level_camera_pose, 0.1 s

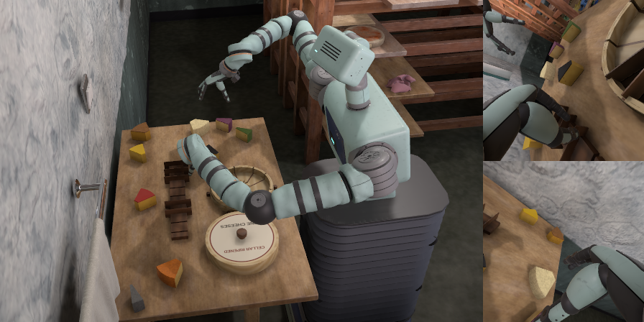R -115 902 1493, 0 100 0, -98 0 21, 81, tips 13 -10 103, 18 89 104, 3 90 105. L -184 1011 1227, -26 96 8, -9 5 -99, 7, tips 12 -25 105, 13 -53 106, 6 -37 59. Base. Camera 1098, -1 62 78, 100 2 0
R471726623500600500402500521081t500500500i500500500m500500500 L454753557474596508491505401007t500500500i500500500m500500500 B500500500

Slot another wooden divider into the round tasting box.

R471725623 L443753558470595499507502400007i500500499m500500502
